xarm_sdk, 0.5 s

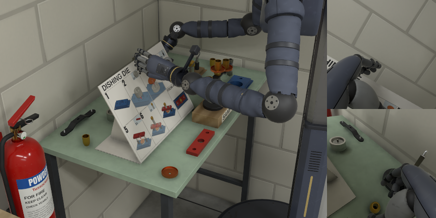R 561 -156 71, -11 41 -91, 97 26 0, 41, tips 15 9 124, 15 85 126, 6 44 74, -10 40 66, -22 39 59. L 476 133 302, 36 -91 -18, -90 -29 -32, 96, tips 15 12 123, 21 -106 124, 4 -106 125, -13 -107 122, -28 -104 102. Base. Camera 80 1583 989, 21 -83 -51, -97 -24 -2
right.set_servo_cartesian([560.7, -156.1, 71.1, 180.0, -25.0, 105.0])
right.set_gripper_position(359)
right.move_thumb(15.5, 8.8, 124.1)
right.move_index(15.2, 85.2, 125.5)
right.move_middle(6.2, 43.5, 74.1)
right.move_ring(-9.7, 40.5, 66.0)
right.move_little(-21.6, 39.3, 59.3)
left.set_servo_cartesian([476.2, 132.6, 302.3, -120.1, -68.5, -130.0])
left.set_gripper_position(850)
left.move_thumb(15.0, 12.0, 123.1)
left.move_index(21.1, -105.6, 124.2)
left.move_middle(4.0, -106.2, 125.3)
left.move_ring(-12.6, -106.9, 121.5)
left.move_little(-28.1, -104.4, 102.2)
base.move(0.0, 0.0, 0.0)

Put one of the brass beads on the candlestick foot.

right.set_servo_cartesian([559.0, -155.5, 43.3, 179.7, -25.0, 105.0])
right.set_gripper_position(277)
right.move_thumb(15.5, 15.0, 124.1)
right.move_index(15.2, 78.2, 125.6)
right.move_middle(6.2, 43.5, 74.2)
right.move_ring(-10.7, 40.5, 66.0)
right.move_little(-20.4, 39.3, 58.9)
left.set_servo_cartesian([476.1, 132.5, 302.3, -120.1, -68.5, -130.0])
